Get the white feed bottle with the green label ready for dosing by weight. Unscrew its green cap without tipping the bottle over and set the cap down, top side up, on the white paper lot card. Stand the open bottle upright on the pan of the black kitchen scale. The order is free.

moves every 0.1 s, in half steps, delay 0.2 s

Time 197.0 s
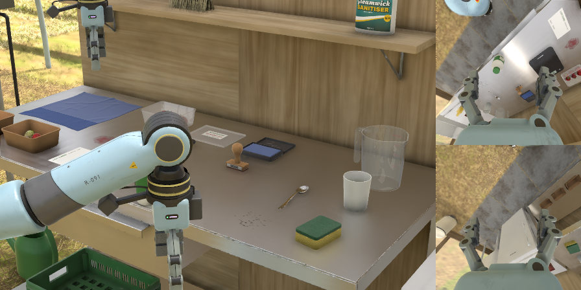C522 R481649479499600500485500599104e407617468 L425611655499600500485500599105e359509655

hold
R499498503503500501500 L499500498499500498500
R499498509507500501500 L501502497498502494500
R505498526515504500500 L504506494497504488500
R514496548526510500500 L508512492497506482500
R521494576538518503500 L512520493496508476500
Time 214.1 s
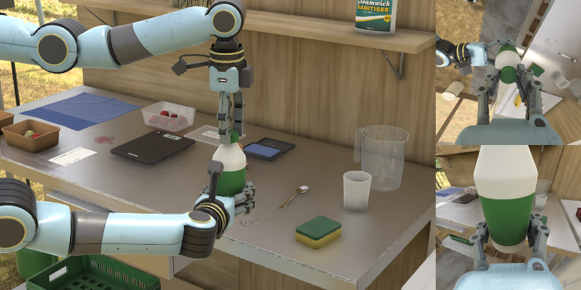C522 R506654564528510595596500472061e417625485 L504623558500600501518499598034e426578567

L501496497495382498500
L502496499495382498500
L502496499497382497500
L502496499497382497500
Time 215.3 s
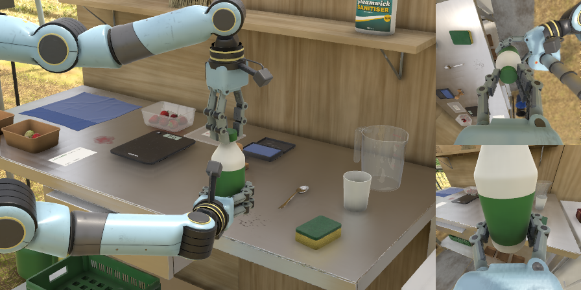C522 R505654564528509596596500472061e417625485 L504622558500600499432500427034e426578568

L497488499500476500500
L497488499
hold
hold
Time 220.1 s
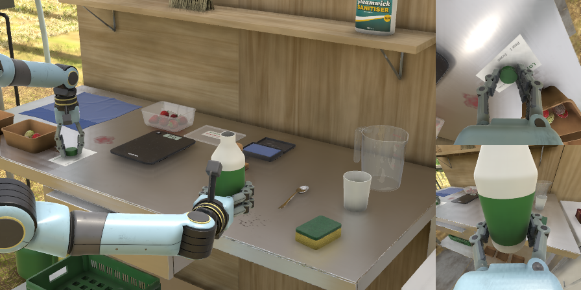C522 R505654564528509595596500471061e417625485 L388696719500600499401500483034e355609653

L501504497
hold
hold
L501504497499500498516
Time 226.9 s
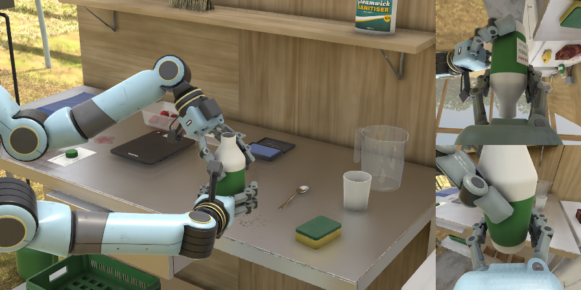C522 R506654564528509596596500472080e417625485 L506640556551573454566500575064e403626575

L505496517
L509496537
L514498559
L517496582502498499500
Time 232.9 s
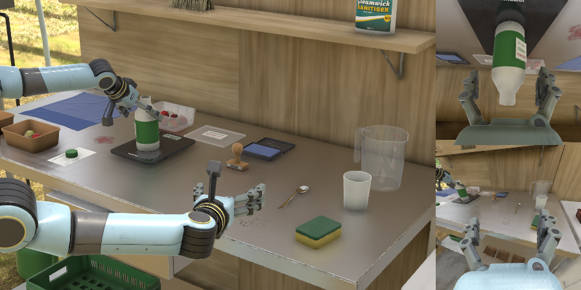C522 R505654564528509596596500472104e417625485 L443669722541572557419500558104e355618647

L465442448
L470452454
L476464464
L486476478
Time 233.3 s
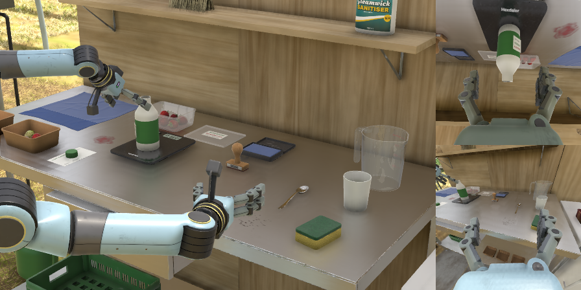C522 R505654564528509596596500472104e417625485 L436657712540572557418500558104e339609654

L493488490
L498496496
hold
hold
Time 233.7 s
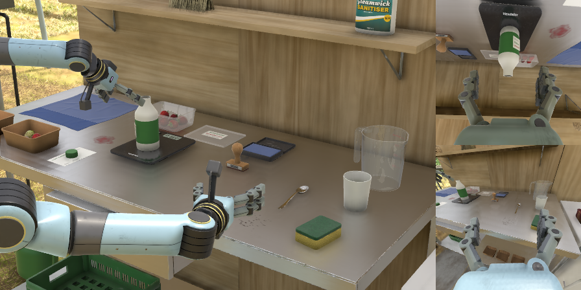C522 R505654564528509596596500472104e417625485 L433653708540572557419500558104e333599658

hold
hold
hold
L498496501
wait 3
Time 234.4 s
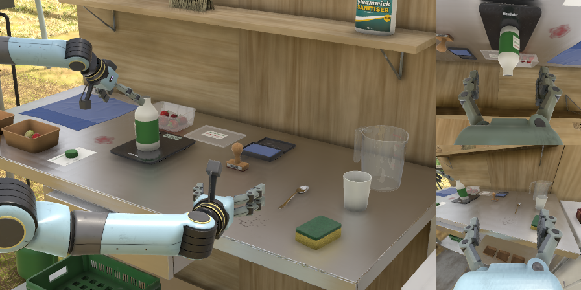C522 R505654564528509596596500472104e417625485 L433652708540572556419500558104e333599659

hold
hold
hold
hold
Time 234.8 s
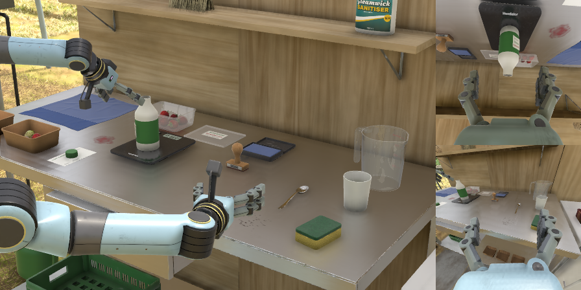C522 R505654564528509596596500472104e417625485 L433652708540572556419500558104e333599659

hold
hold
hold
hold
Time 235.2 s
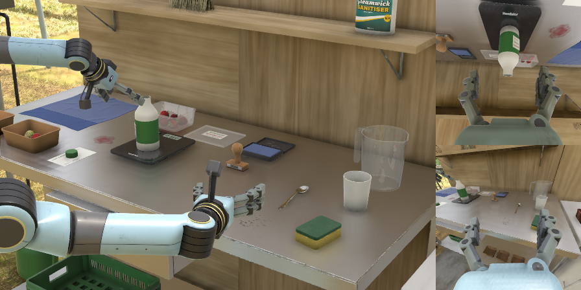C522 R505654564528509596596500472104e417625485 L433652708540572556419500558104e333599659

done
